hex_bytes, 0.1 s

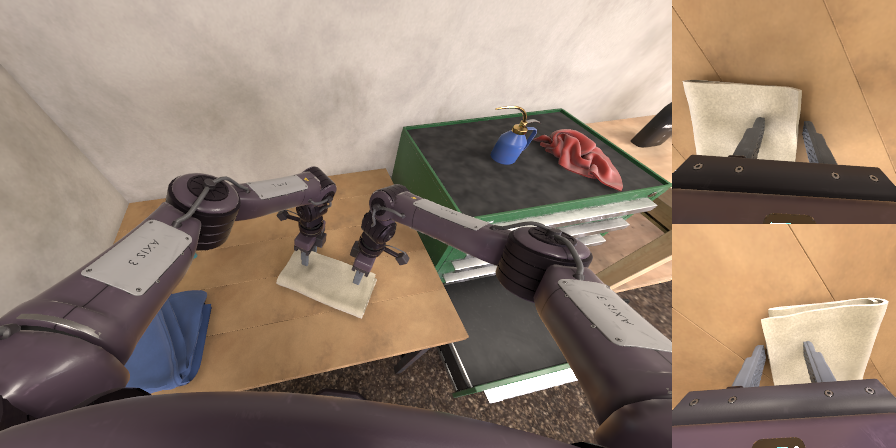R 72 700 363, -15 99 -9, -39 -14 -91, 48. L -85 708 430, -10 99 -11, 39 14 91, 48. Base. Head 6 52. Camera 1505, 0 79 62, 100 0 0

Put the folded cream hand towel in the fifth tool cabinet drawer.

80580180A80080080090A800800800800800800901800800800800800
